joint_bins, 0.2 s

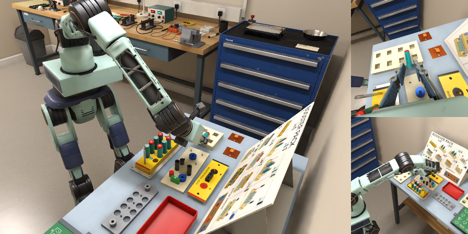R joints 11 63 20 74 27 62 57, 576 192 895, -20 66 -72, 96 30 0, 30. Torso joints 402. Base. Camera 1076 -355 1488, -63 54 -56, 64 77 3

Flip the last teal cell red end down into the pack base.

129 132 128 126 129 128 126 55 128 128 128 128
